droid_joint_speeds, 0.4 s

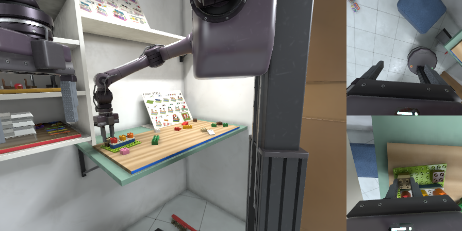R joints 82 21 -110 58 -66 5 -22, 576 -171 60, 0 0 -100, -47 -88 0, 31. L joints -9 114 6 130 -71 15 135, 346 352 259, 0 0 -100, 0 -100 0, 110. Torso joints 805. Base. Camera 100 560 308, 19 -97 -17, -98 -19 -4

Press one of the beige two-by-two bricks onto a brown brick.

[0.04, 0.05, 0.02, 0.10, -0.03, -0.03, 0.04, 0.63, 0.04, -0.02, -0.03, 0.02, -0.02, -0.01, 0.00, 0.00, 0.000, 0.000, 0.000, 0.000]
